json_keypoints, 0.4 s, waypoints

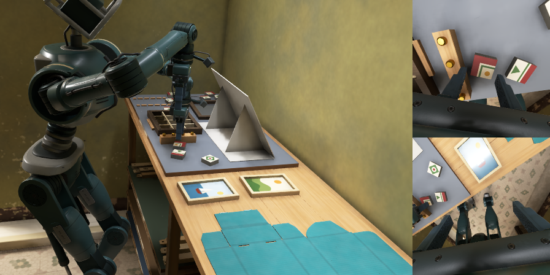R 398 -125 1175, 0 0 -100, 0 -100 0, 110. L 379 172 939, 0 0 -100, -5 -100 0, 53. Base. Camera 508 -1411 1590, -1 92 -38, 100 5 8
{"right": {"points": [397.9, -124.9, 1295.5, 398.2, -59.8, 1175.5, 397.8, -189.8, 1175.4]}, "left": {"points": [379.7, 171.8, 1058.8, 377.6, 135.1, 938.8, 381.3, 208.2, 938.7]}, "base": [0.0, 0.0, 0.000]}

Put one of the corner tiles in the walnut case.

{"right": {"points": [397.7, -124.6, 1295.4, 398.0, -59.5, 1175.5, 397.6, -189.5, 1175.4]}, "left": {"points": [380.4, 168.4, 1053.8, 378.4, 131.3, 934.0, 382.7, 204.4, 933.6]}, "base": [0.0, -0.1, 0.000]}
